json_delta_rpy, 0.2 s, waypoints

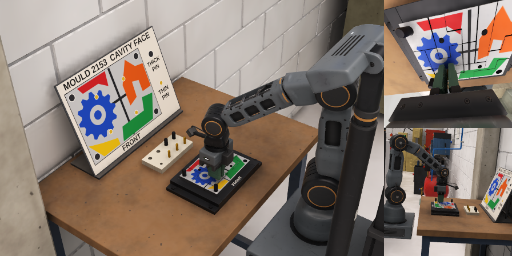R 347 99 59, 0 0 -100, 1 -100 0, 6. Base. Camera -335 1098 1165, 48 -63 -62, -80 -60 -2

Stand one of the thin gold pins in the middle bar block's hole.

{"arm": {"position": {"x": 0.0, "y": 0.0, "z": -0.8}, "rotation": {"roll": 0.4, "pitch": 0.3, "yaw": 0.0}, "grip": 0.23}, "base": {"forward": 0.2, "left": 0.0, "turn_left": 0.0}}
